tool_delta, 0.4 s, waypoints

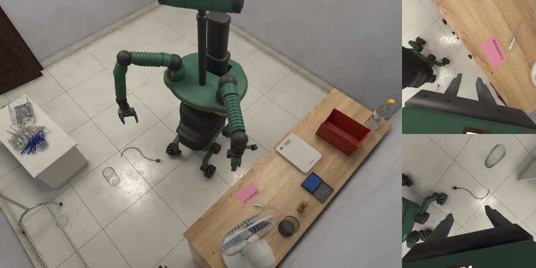R -547 1696 1153, 0 100 1, -99 0 -12, 88. L 161 1286 600, 0 100 0, -11 0 -99, 40. Base. Camera 1918, -1 85 52, 100 1 0

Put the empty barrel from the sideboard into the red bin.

R500500500500500500500 L500500500 B503590483
